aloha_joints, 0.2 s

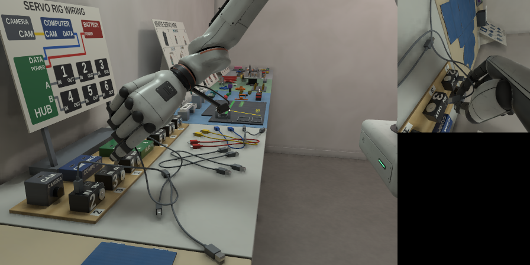R joints -1 31 113 -64 -44 -6, 721 140 102, 73 0 -69, 0 100 0, 0, tips 24 55 176, 31 85 178, 8 53 98, -14 52 85, -30 52 80. Torso joints 584. Base. Camera 396 795 344, 21 -94 -28, -98 -22 1
[-0.012, 0.540, 1.974, -1.122, -0.771, -0.103, 0.00, 0.024, 0.055, 0.176, 0.031, 0.085, 0.178, 0.008, 0.053, 0.098, -0.014, 0.052, 0.085, -0.030, 0.052, 0.080, 0.584, 0.000, 0.000, 0.000]

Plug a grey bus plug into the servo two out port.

[-0.021, 0.540, 1.920, -1.237, -0.763, 0.049, 0.00, 0.026, 0.067, 0.172, 0.030, 0.073, 0.174, 0.008, 0.053, 0.098, -0.014, 0.051, 0.086, -0.029, 0.052, 0.079, 0.584, 0.000, 0.000, 0.000]
